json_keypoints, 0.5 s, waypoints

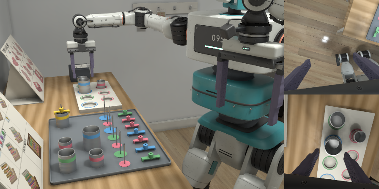R 258 -691 911, 0 0 -100, -91 41 0, 74. L 362 247 1056, 0 0 -100, 0 -100 0, 128. Base. Camera 991 607 1351, -61 -71 -35, -76 65 -1
{"right": {"points": [258.0, -691.3, 1031.2, 301.2, -710.8, 911.3, 215.3, -672.0, 911.1]}, "left": {"points": [362.2, 246.8, 1176.3, 362.3, 172.8, 1056.3, 362.3, 320.8, 1056.4]}, "base": [0.0, 0.0, 0.000]}

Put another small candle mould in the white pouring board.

{"right": {"points": [327.6, -600.8, 1055.6, 364.2, -617.3, 935.6, 291.0, -584.3, 935.6]}, "base": [-0.1, 0.0, 0.000]}
